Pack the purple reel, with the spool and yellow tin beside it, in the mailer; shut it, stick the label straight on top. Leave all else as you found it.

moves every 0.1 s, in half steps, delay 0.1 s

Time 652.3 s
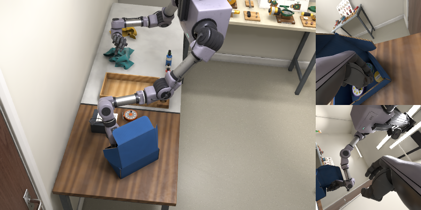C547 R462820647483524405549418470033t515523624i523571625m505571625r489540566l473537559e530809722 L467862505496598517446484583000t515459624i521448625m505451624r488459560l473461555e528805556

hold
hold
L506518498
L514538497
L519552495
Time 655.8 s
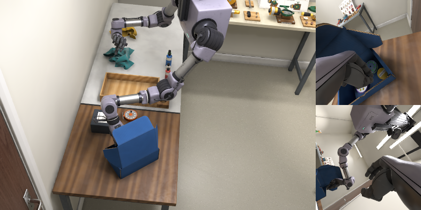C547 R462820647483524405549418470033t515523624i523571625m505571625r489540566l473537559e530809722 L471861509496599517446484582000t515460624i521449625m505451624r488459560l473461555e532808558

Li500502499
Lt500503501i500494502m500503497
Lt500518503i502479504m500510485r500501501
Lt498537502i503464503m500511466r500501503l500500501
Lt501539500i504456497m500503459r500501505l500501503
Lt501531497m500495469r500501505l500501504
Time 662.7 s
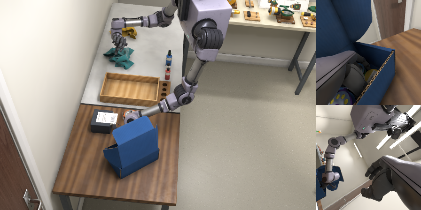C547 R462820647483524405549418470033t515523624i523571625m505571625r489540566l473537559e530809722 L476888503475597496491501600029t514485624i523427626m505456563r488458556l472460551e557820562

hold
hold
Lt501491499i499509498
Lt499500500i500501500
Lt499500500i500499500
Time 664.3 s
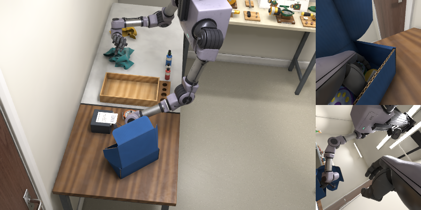C547 R462820647483524405549418470033t515523624i523571625m505571625r489540566l473537559e530809722 L476888503475597496491501600036t515489624i524419626m505457570r489459561l473462557e557820563

Lr500501504
L500494500m500500502r500500502l500500501
L502484499m500500501
L503470501
L501460502
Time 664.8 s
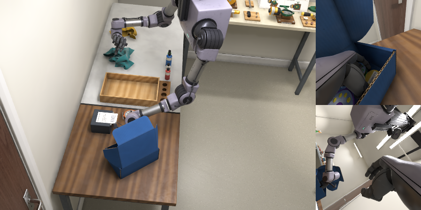C547 R462820647483524405549418470033t515523624i523571625m505571625r489540566l473537559e530809722 L476886503475597496491501600036t515488624i524419626m505457574r489460566l473462559e558820563

L502450506
L503444508
L506440511
L506440511
L504442511
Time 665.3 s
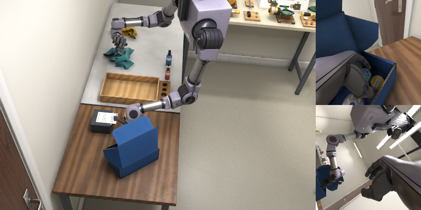C547 R462820647483524405549418470033t515523624i523571625m505571625r489540566l473537559e530809722 L477872505475597496491501600036t515488624i524419626m505456574r489460566l473462559e562821565

L503448509
L503464508
L501482504
hold
hold
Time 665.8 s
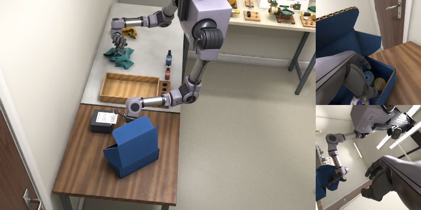C547 R462820647483524405549418470033t515523624i523571625m505571625r489540566l473537559e530809722 L478863507475597496491501600036t515488624i524419626m505456574r489460566l473462559e563821567

L495486517
L492472535500502500500
L484468555505512502500
L479470563512524504500
L473472565516542509500
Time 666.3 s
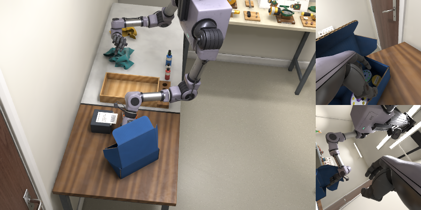C547 R462820647483524405549418470033t515523624i523571625m505571625r489540566l473537559e530809722 L476857515474596500497499600036t515488624i524419626m505456574r489460566l473462559e562821572

L469474560518556515500
L470470552513564519500
L472462546508566523500
L475452541501566525500
L480448537498564529500
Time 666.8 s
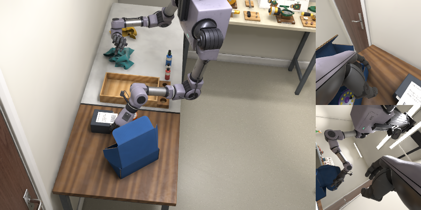C547 R462820647483524405549418470033t515523624i523571625m505571625r489540566l473537559e530809722 L468849530467591525546492588036t515488624i524419626m505456574r489460566l473462559e567822574

L483442536492564531500
L489442534488560532500
L492438537487560535500
L496436540485558535500
L501434544482558539500
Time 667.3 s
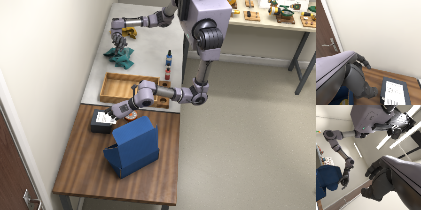C547 R462820647483524405549418470033t515523624i523571625m505571625r489540566l473537559e530809722 L464834540461584537584517551036t515488624i524419626m505456574r489460566l473462559e575822565

L507434547482556539500
L515434548480554539500
L519434551481554541500
L525438555483552540500
L530440557484552542500
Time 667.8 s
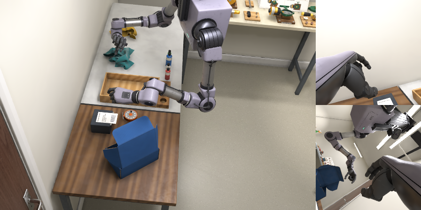C547 R462820647483524405549418470033t515523624i523571625m505571625r489540566l473537559e530809722 L467816553452576543585552502036t515488624i524419626m505456574r489460566l473462559e584820552

L537442559484552544500
L544446561484552544500
L550448560485552546500
L553456557488552547500
L552462549491552550500
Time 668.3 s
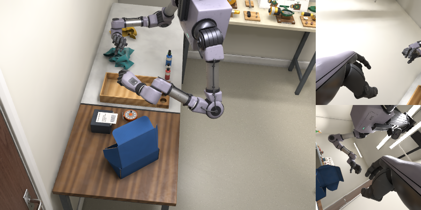C547 R462820647483524405549418470033t515523624i523571625m505571625r489540566l473537559e530809722 L477802569446564555550577460036t515488624i524419626m505456574r489460566l473462559e591813534

L545472535495548549500
L532478516501540549500
L519486499506532545500
L507492489508524538500
L500498487507518530500
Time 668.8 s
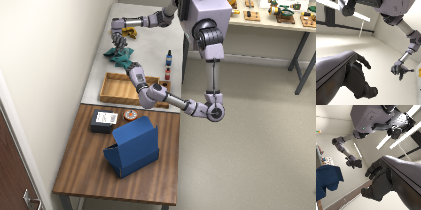C547 R462820647483524405549418470033t515523624i523571625m505571625r489540566l473537559e530809722 L486795576446542573498586449036t515488624i524419626m505456574r489460566l473462559e589806522

L497500492504510518500
hold
hold
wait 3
Lt500502500i500496500m500500504
Lt500510501i501490501m500498521
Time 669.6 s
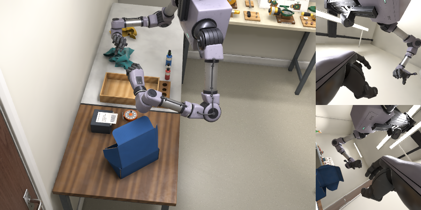C547 R462820647483524405549418470033t515523624i523571625m505571625r489540566l473537559e530809722 L486794575446534577486587452036t515488624i524419626m505456574r489460566l473462559e585807523

Lt500518500i502482500m500478542
Lt500518499i502483499m500445544
Lt500514498m500447527
Li501493498m500461507
Lm500483499
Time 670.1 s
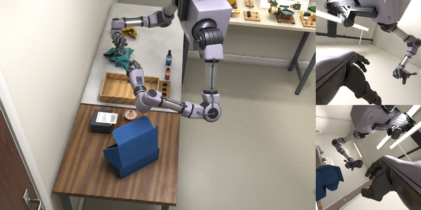C547 R462820647483524405549418470033t515523624i523571625m505571625r489540566l473537559e530809722 L486794575446534577486587452090t515509624i526398625m505410626r489460566l473462559e585807523

hold
hold
Lm500499500 B499503498
B498508494
B497513490
